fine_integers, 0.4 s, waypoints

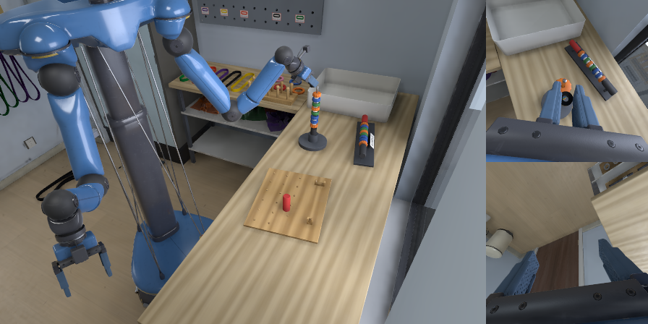R 548 -417 242, 35 -15 -93, 3 99 -15, 94. L 343 699 349, 13 70 -71, 98 -18 0, 21. Base. Camera 1205 -366 1003, -62 47 -63, 64 77 -6
54792,-41664,24163,15,27769,-2126,9400,34291,69948,34915,-19360,-16171,-8052,2075,0,0,0

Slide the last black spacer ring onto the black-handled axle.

54824,-41709,24127,17,27774,-2126,9400,33983,70668,35127,-19337,-16149,-8074,35,5,-11,-3
